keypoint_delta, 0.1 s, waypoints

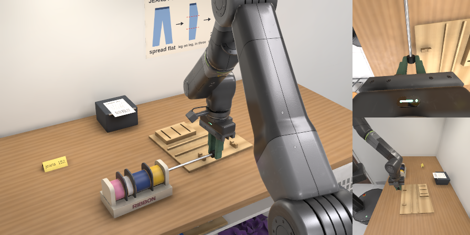R 121 681 1006, -1 100 0, -54 0 84, 21. Camera 737, 0 49 87, 100 -1 0

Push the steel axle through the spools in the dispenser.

R483500489490500519511500484
